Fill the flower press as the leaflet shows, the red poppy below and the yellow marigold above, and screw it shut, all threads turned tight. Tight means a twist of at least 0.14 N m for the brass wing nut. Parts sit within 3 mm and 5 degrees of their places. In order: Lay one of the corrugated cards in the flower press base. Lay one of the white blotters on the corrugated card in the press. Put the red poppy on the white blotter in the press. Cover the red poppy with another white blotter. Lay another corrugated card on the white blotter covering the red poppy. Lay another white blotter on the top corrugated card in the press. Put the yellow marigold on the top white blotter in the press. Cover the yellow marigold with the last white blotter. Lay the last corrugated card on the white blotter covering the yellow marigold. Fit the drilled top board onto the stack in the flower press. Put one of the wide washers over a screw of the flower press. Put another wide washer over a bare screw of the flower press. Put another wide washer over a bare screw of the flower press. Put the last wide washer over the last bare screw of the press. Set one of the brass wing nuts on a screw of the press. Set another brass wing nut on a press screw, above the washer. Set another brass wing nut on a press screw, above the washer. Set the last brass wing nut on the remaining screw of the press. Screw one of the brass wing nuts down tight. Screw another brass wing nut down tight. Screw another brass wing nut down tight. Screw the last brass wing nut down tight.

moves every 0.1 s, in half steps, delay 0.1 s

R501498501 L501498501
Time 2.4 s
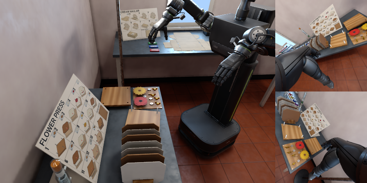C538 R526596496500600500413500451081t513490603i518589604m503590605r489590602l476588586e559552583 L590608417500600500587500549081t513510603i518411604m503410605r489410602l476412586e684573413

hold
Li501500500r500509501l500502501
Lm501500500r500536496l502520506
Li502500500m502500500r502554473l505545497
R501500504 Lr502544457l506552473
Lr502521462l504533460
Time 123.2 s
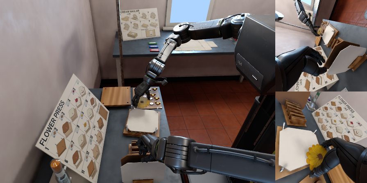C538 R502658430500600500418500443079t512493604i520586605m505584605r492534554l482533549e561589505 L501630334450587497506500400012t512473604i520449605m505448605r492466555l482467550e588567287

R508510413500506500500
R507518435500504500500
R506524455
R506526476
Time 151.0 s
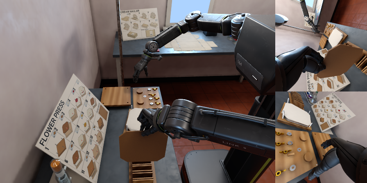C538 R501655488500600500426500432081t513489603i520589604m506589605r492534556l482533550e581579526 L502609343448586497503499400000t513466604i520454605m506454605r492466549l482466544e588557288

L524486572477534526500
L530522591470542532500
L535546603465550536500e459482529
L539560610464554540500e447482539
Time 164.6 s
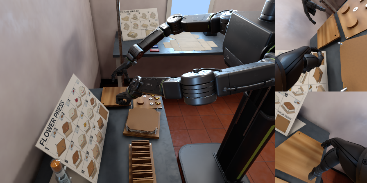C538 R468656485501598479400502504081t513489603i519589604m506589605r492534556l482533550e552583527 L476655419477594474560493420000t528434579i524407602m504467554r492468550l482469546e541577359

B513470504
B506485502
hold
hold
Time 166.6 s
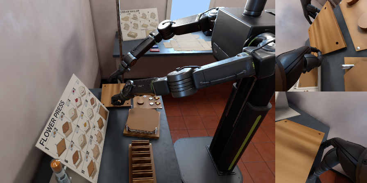C538 R459674493501598479400501502081t513489603i519589604m506589605r492534556l482533550e541593530 L468672435477594474562494422000t528434579i523409603m504467554r492468550l482469546e537591383

Li503498499
hold
Li504498499
R503492500 L504494499i504497499
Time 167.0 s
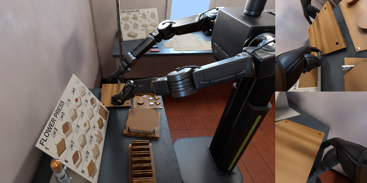C538 R459674493501598479400501502081t513489603i519589604m506589605r492534556l482533550e541593530 L468672436477594474562494422000t528434579i523409602m504467554r492468550l482469546e537591383

R503484500 L504486499e496486501
R503468500 L506470500
R504452499e498470515 L506454500
R509438498 L510440499
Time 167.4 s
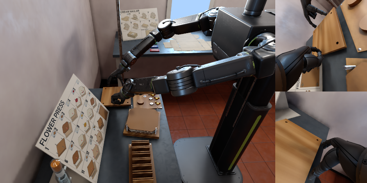C538 R459671493501598479400501502081t513489603i519589604m506589605r492534556l482533550e541592531 L468670436477594475562494421000t528434579i525407601m504467554r492468550l482469546e537589382

R517430498 L517428498i499501500
R533432498 L534432499i498501501
R548442500 L550442499
R571460501 L571460501
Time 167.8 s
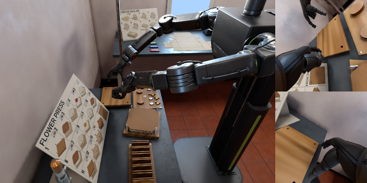C538 R462661493500598480400501503081t513489603i519589604m506589605r492534556l482533550e543586536 L470660436477594474561494421000t528434579i525407602m504467554r492468550l482469546e535582377

R586476504 L586474504e504480456
R600488505 L600486505e507488456
R607492504 L607492504e508496461
R612496503 L612498503e511504461
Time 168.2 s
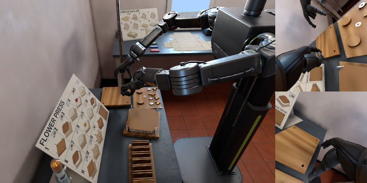C538 R475657494500598480400501503081t513489603i519589604m506589605r492534556l482533550e550584545 L483656437476594474562494421000t528434579i525407602m504467554r492468550l482469546e536578370

R612498500 L609498500e512512465
R601500488 L600500489e512508465
R588500473500502500500 L582500472500502500500
R568500447500504497500 L557500447500506500500
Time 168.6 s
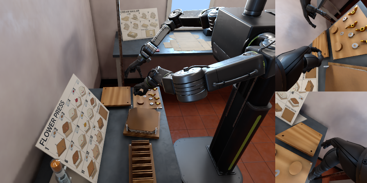C538 R491657493500598480400501503081t513489603i519589604m506589605r492534556l482533550e560583553 L500656436476594474562494421000t528434579i525407602m504467554r492468550l482469546e538579363

R548498425501506499500 L534500424499508499500
R534498406500508500500e458526462 L517500405500510497500
R525500395500510500500 L504500393500510497500
R522500389500510500500 L500500388500510500500
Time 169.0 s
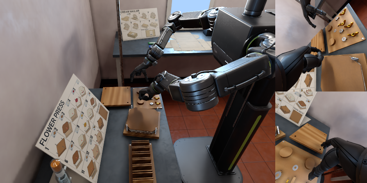C538 R499657482500598480400501506081t513489603i519589604m506589605r492534556l482533550e559586552 L505656425475594475558494419000t528434579i525407602m504467554r492468550l482469546e542578353

R518500388500510500500 L498500387500510500500e549470419
R518498388500510500500 L497500385500510500500e550466427
R518498388500510500500 L496500386500510500500
R518498388500512500500 L496498386500510500500
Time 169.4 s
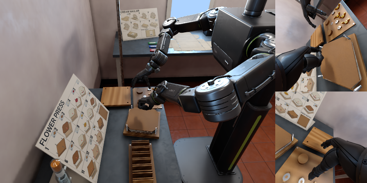C538 R501657465499598480401501512081t513489603i519589604m506589605r492534556l482533550e550592542 L504656407474594477553494416000t528434579i525407602m504467554r492468550l482469546e549574339

R518500388500512500500e449538403 L497500388500510500500e556476440
R516502398499510501500e456532408 L496502396500510500500e551484449
R515504409499508501500 L497504409500508500500e545494460
R511508431 L498508432500506500500e533496471
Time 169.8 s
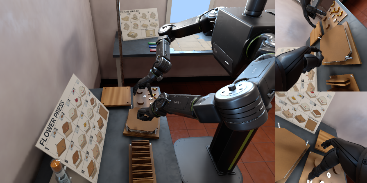C538 R504658447498598480402501518081t513489603i519589604m506589605r492534556l482533550e542598527 L503656390473594479548494413000t528434579i525407602m504467554r492468550l482469546e558570329

R509510452500504500500 L500510455e521506484
R504512475 L499512474e513514491
R504510489 L501510489e509516495
hold
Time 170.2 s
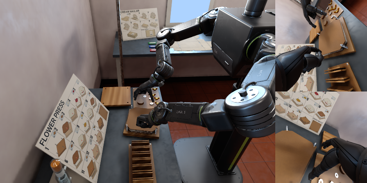C538 R504659440497598480402501520081t513489603i519589604m506589605r492534556l482533550e539601518 L503658382472594479546494412000t528434579i525407602m504467554r492468550l482469546e563570325

hold
hold
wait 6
R500500503 L498498504
hold
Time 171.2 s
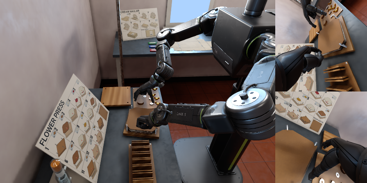C538 R505660439497598480402501520081t513489603i519589604m506589605r492534556l482533550e539602518 L503659382473594479547494412000t528434579i525407602m504467554r492468550l482469546e564572324

R501500504
hold
hold
L503500503
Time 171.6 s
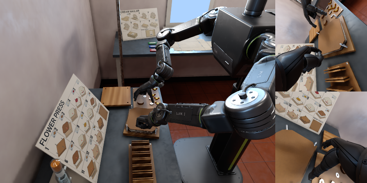C538 R505660440497598480402501520081t513489603i519589604m506589605r492534556l482533550e539602518 L502659382473594479547494412000t528434579i525407602m504467554r492468550l482469546e564572325

hold
R501498501
R495496510 L497496508
R486492520 L490492519
R471486539 L479486534
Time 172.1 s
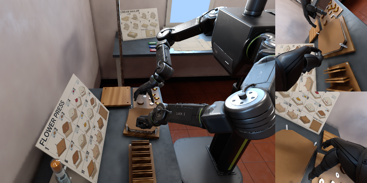C538 R504660440497598480402501520081t513489603i519589604m506589605r492534556l482533550e539602518 L502659382473594479547494412000t528434579i525407602m504467554r492468550l482469546e563572325

R458482556 L470482548
R449480569 L462480560
R443482574500498500500 L459482566
R438484581500496500500 L456484571499496501500
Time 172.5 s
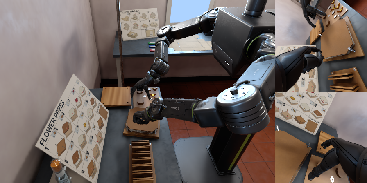C538 R499658447497598480402501520081t513489603i519589604m506589605r492534556l482533550e540599524 L498657388473594479547494412000t528434579i525407602m504467554r492468550l482469546e558571329

R434488585499494501500e515462553 L453488574500494500500
R431492591499492501500 L450492579500492500500
R429494595499490501500 L447494582500490500500
R426496598500488500500 L445496583499490501500e444512584
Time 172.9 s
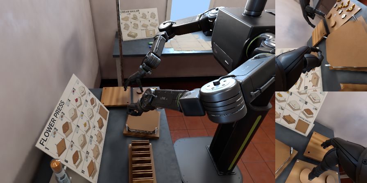C538 R488656460498598480402501517081t513489603i519589604m506589605r492534556l482533550e543593532 L490655400473594478549493413000t528434579i525407602m504467554r492468550l482469546e550572338

R426496598500488500500 L445496583499488501500e449510585
R426496598500488500500 L445496583499488501500e452510591
R425496596499490501500 L445498583500488500500e456512595
R425496596499490501500 L445496583501490501500
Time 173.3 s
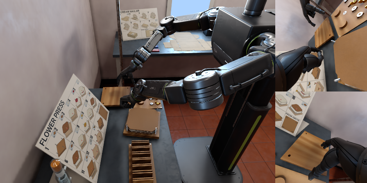C538 R477656475500598479401502511081t513489603i519589604m506589605r492534556l482533550e545588538 L481655413475594476554492416000t528434579i525407602m504467554r492468550l482469546e542574351

R426494595500490503500 L447496582501490501500
R437496583500490503500 L456496571501490501500
R451494565 L464498556
R469494541 L478498535
